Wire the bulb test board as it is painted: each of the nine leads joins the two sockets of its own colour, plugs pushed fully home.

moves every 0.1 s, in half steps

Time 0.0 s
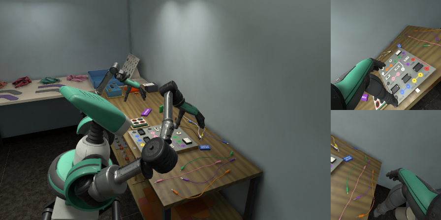C524 R530630498500600500598500522096t515488623i521606624m504606625r487607622l472604602e497613413 L455632589500600500403500478096t515512623i521394624m504394625r487393622l472396602e383651592

hold
Lm500502500
Li498500500m500519499r500511501l500502501
Li496500500m500544485r500542494l502524507
Li495500500m502554462r502563467l506554496
Lm502539457r503549448l507560468
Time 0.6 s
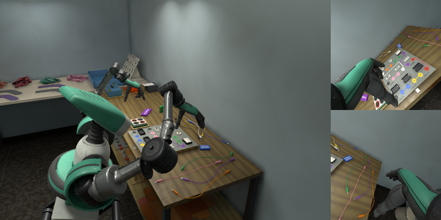C524 R530630498500600500598500522096t515488623i521606624m504606625r487607622l472604602e497613413 L455632589500600500403500478075t515512623i516395624m505449598r489452601l476440605e383651592

Li498500500m502516471l505536455
Ll501509466
Lm500501494l500499485
Lm500500495r500499495
Rm500498500 Ll500500497
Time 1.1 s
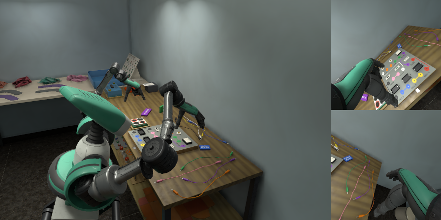C524 R530630498500600500598500522096t515488623i521606624m504606625r487607622l472604602e497613413 L455632589500600500403501478072t515512623i515394624m506457576r490461569l479461561e383651592

Ri498500500m500481499r500489501l500498501
Ri496500500m500456485r500458494l502476507
Ri495500500m502446462r502437467l506446496
Rm502461457r503451448l507440468
Ri498500500m502484471l505464455
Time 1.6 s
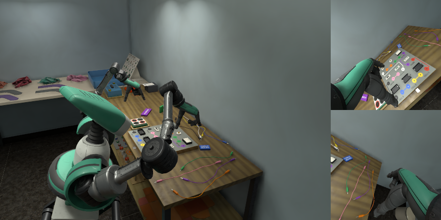C524 R530630498500600500598500522072t515488623i516604624m506545584r490540579l478540585e497613413 L455632589500600500403500478072t515512623i515394624m506457574r490460566l478461559e383651592

Rl501491466
Rm500499494l500501485
Rm500500495r500501495
Rl500500497
L501500498500502500500
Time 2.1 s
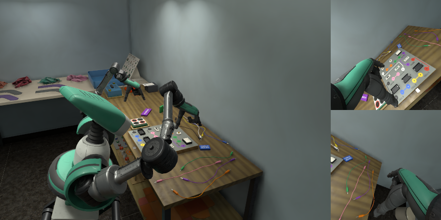C524 R530630498500600500598500522072t515488623i515606624m506544574r490540566l478539560e497613413 L455632589500600500403500478072t515512623i515394624m506457574r490460566l478461559e383651592

L504502498500504500500
L507504498500506500500
L508506496500508500500e508504503
L512510494500510500500e509508504
L516510492500514500500e511510506
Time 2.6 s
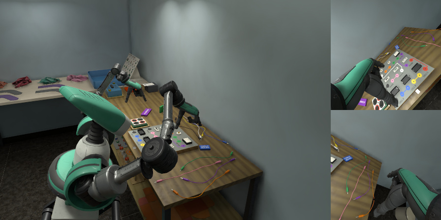C524 R530630498500600500598500522072t515488623i515606624m506544574r490540566l478539559e497613413 L457634589501600500401501485072t515512623i515394624m506457574r490460566l478461559e384652593

L519512492500516500500e514506505
L521514488501518498500e515508506
L524514485501522498500e515508506
L526514482501524498500e512508507
R498498499 L527516480503526500500e515504506
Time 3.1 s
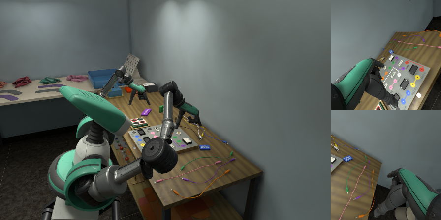C524 R530630498500600500598500522072t515488623i515606624m506544574r490540566l478539559e497613413 L464638585501600501400501503072t515512623i515394624m506457574r490460566l478461559e387654594

Re502502501 L528516479504526498500e518508506
L531516476504528498500e519506504
Re502500501 L532514474505530496500e521504506
L533516472505532496500e522504504
L534512468505532496500e522500504
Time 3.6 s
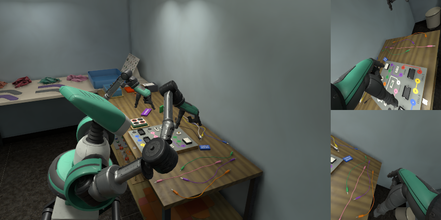C524 R530630498500600500598500522072t515488623i515606624m506544574r490540566l478539559e497613413 L471641579504600504404503527072t515512623i515394624m506457574r490460566l478461559e393655596

Re498498499 L532518467505532496500e524500505
L532516467508532496500e523498502
L531512466508532496500e519494502
Re503504500 L528516466508532496500e519492504
L530514467508532496500e516490502
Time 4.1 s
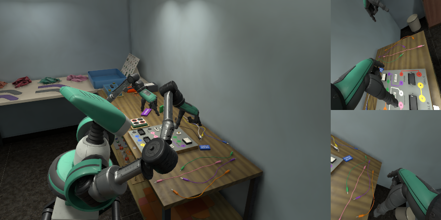C524 R530630498500600500598500522072t515488623i515606624m506544574r490540566l478539559e497613413 L481646570510599510417503556072t515512623i515394624m506457574r490460566l478461559e398654597

Re498496499 L527516468509532494500e513490502
L523520470508530496500e512488501
Re498494499 L520514473509528494500e509488502
L520520477508528496500e507486500
L518516479509526494500e503486500
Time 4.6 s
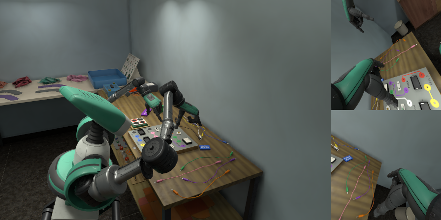C524 R530630498500600500598500522072t515488623i515606624m506544574r490540566l478539559e497613413 L487650563517597515435500576072t515512623i515394624m506457574r490460566l478461559e401650597

L515522484508524496500
L512518487506522495500
L511516488506520495500e498494499
L509518492506518495500e498498499
L508518496505518494500e500506500
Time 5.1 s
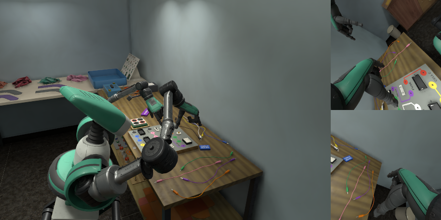C524 R530630498500600500598500522072t515488623i515606624m506544574r490540566l478539559e497613413 L491655560524595518450497587072t515512623i515394624m506457574r490460566l478461559e401647597

L507520498505516494500e502516501
L507518500502514494500
L506518502502512494500
L503514502502510494500
L500516503502510494500
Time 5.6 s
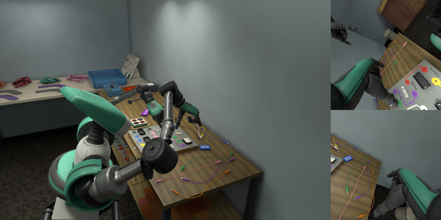C524 R530630498500600500598500522072t515488623i515606624m506544574r490540566l478539559e497613413 L492659560532593517460497592072t515512623i515394624m506457574r490460566l478461559e402652598

L502514504501510496500
L504514505499508494500e524562498
L502512504499506494500
L503510500499506494500
L500514503500506497500
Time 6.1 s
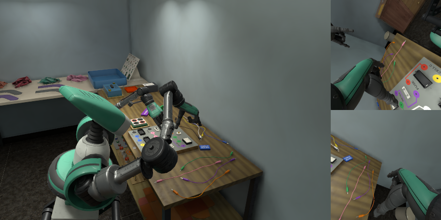C524 R530630498500600499598500522072t515488623i515606624m506544574r490540566l478539559e497613413 L493663561537592514466499594072t515512623i515394624m506457574r490460566l478461559e405664597

L500508503501504496500
L500508503500504497500
L500506503500502497500
L500504503500502497500
hold
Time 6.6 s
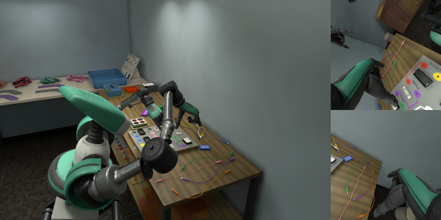C524 R530630498500600500598500522072t515488623i515606624m506544574r490540566l478539559e497613413 L494665562540591513468500595072t515512623i515394624m506457574r490460566l478461559e406669596

hold
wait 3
L500498497
L501498496
hold
L501498498498500499500
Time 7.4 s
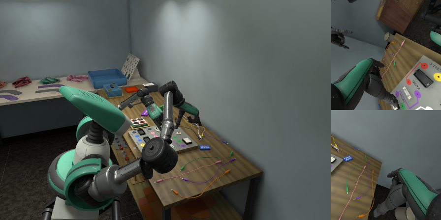C524 R530630498500600500598500522072t515488623i515606624m506544574r490540566l478539559e497613413 L494665561540591513469500595072t515512623i515394624m506457574r490460566l478461559e406668596

hold
hold
hold
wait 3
R496502502503498502500
R492508507507496508500
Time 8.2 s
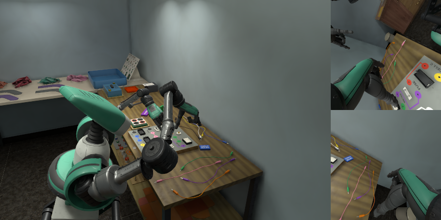C524 R529631498499600501597501523072t515488623i515606624m506544574r490540566l478539559e497613412 L494664561540591512469501595072t515512623i515394624m506457574r490460566l478461559e406669596

R487516510510494513500
R482520514513492520500e508516489
R474522518518490526500e511522486
R466524522524488531500e512524481
R458524523530488537500e515534476
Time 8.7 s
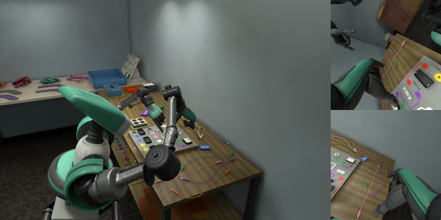C524 R523636503480597513594515531072t515488623i515606624m506544574r490540566l478539559e500618410 L494665561540591512469501595072t515512623i515394624m506457574r490460566l478461559e406669596

R452518524533488542500e515538474
R445510524537488550500e516546472
R440500523541490556500e516552469
R440484517546492562500e514556465
R442470511548494569500e510560460
